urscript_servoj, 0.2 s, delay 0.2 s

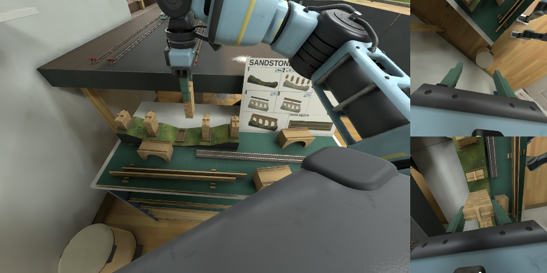R joints 131 28 -85 83 101 -103 -4, 553 -149 243, 0 0 -100, -87 48 0, 56. L joints -37 147 87 67 -75 108 -55, 589 266 322, 1 1 -100, -100 1 -1, 70. Torso joints 394. Base. Head -26 50. Camera 188 -33 473, 58 -28 -77, -43 -90 0
servoj([2.2882, 0.4904, -1.4817, 1.4524, 1.7575, -1.7916, -0.0727]) # right
rq_move(126) # right
servoj([-0.6497, 2.5631, 1.5162, 1.1668, -1.3168, 1.8824, -0.9656]) # left
rq_move(94) # left
set_torso([0.394])
set_base([0.000, 0.000, 0.0000])
set_head([-0.4468, 0.8730])

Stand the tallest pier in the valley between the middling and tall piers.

servoj([2.1832, 0.3732, -1.5541, 1.3641, 1.6719, -1.6520, -0.0529]) # right
rq_move(144) # right
servoj([-0.6464, 2.5641, 1.5174, 1.1659, -1.3159, 1.8846, -0.9649]) # left
set_torso([0.393])
set_base([0.000, 0.000, -0.0003])
set_head([-0.4446, 0.8730])
